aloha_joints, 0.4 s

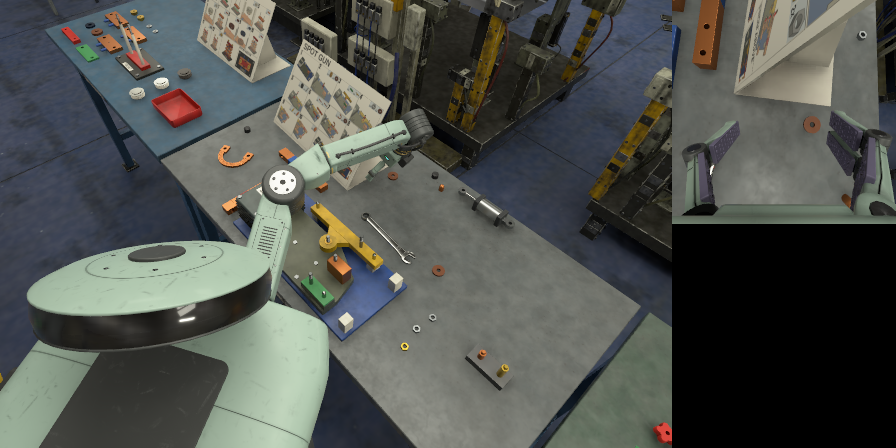R joints -12 107 94 62 -82 -97 72, 898 -136 91, 29 32 -90, 86 -50 10, 106. Torso joints 613. Base. Camera -41 -262 1005, 59 17 -79, 28 -96 0
[-0.209, 1.871, 1.647, 1.079, -1.425, -1.698, 1.250, 0.88, 0.613, 0.000, 0.000, 0.000]

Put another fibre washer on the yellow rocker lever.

[-0.039, 1.814, 1.729, 0.798, -1.319, -1.616, 1.347, 0.88, 0.613, 0.000, 0.000, 0.000]
